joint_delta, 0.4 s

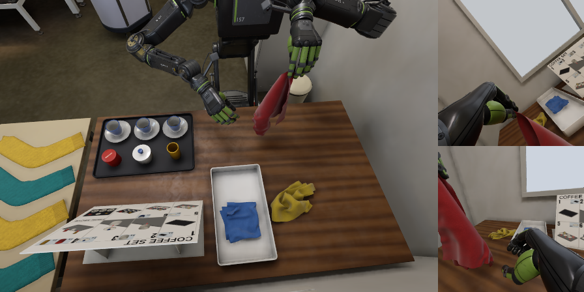R joints 40 57 -46 118 55 -37 64, 500 -117 180, 12 72 -68, 98 3 21, 31, tips 15 24 124, 21 70 125, 4 70 125, -13 71 122, -28 73 109. L joints 95 30 -71 122 34 -92 74, 511 39 374, 55 -8 -83, -82 12 -55, 0, tips 13 -44 125, 22 -51 126, 5 -51 127, -13 -47 122, -27 -49 110. Torso joints 390. Base. Camera 943 -223 802, -44 5 -90, 9 100 1

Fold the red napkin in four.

R500500500500500500500499t500500500i500500500m500500500r500500500l500500500 L500500500500500500500501t505476490i497515494m500509495r500500500l500500500 B500500500
